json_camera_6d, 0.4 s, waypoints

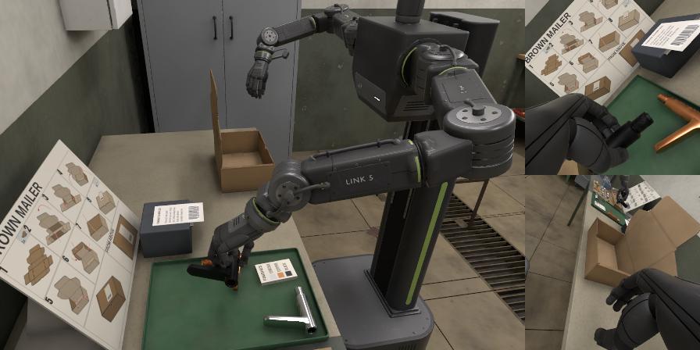R -6 -302 1379, -2 87 50, -34 47 -82, 32, tips 12 17 104, 18 62 105, 4 61 105, -11 62 102, -24 63 92. L -56 162 693, -2 86 50, 100 -1 5, 18, tips 12 -23 104, 20 -53 106, 5 -54 105, -8 -34 48, -18 -35 43. Base. Camera 1398, 2 -86 -51
{"right": {"position": [-0.006, -0.302, 1.379], "rotation": [0.941, 0.182, -0.285, -0.338, 0.466, -0.818], "gripper": 0.032, "thumb": [0.012, 0.017, 0.104], "index": [0.018, 0.062, 0.105], "middle": [0.004, 0.061, 0.105], "ring": [-0.011, 0.062, 0.102], "little": [-0.024, 0.063, 0.092]}, "left": {"position": [-0.056, 0.162, 0.693], "rotation": [-0.050, -0.505, 0.862, 0.999, -0.009, 0.053], "gripper": 0.018, "thumb": [0.012, -0.023, 0.104], "index": [0.020, -0.053, 0.106], "middle": [0.005, -0.054, 0.105], "ring": [-0.008, -0.034, 0.048], "little": [-0.018, -0.035, 0.043]}, "base": [0.000, 0.000, 0.000]}

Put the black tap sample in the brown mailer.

{"right": {"position": [-0.007, -0.301, 1.379], "rotation": [0.942, 0.184, -0.279, -0.334, 0.472, -0.816], "gripper": 0.031, "thumb": [0.012, 0.018, 0.104], "index": [0.016, 0.062, 0.105], "middle": [0.003, 0.061, 0.105], "ring": [-0.011, 0.062, 0.102], "little": [-0.023, 0.063, 0.092]}, "left": {"position": [-0.033, 0.081, 0.770], "rotation": [0.234, -0.490, 0.840, 0.972, 0.131, -0.194], "gripper": 0.003, "thumb": [0.016, -0.052, 0.092], "index": [0.017, -0.037, 0.100], "middle": [0.004, -0.041, 0.099], "ring": [-0.008, -0.035, 0.047], "little": [-0.018, -0.034, 0.044]}, "base": [0.000, 0.000, 0.000]}
